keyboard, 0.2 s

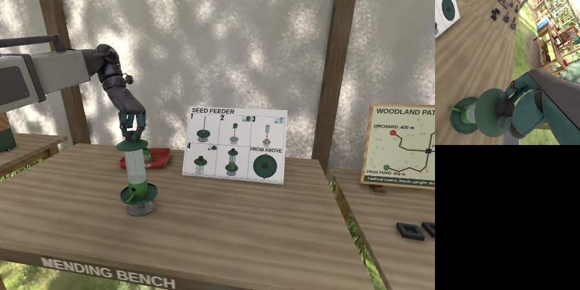R -260 240 711, -15 99 -7, 87 10 -49, 24, tips 9 25 121, 25 63 122, 5 66 122, -8 29 64, -17 31 56. Base. Camera 507, 0 36 93, 100 1 0

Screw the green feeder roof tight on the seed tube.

> x12 thumb -11 -23 8 index 1 8 2 middle 0 11 4 ring 0 0 1
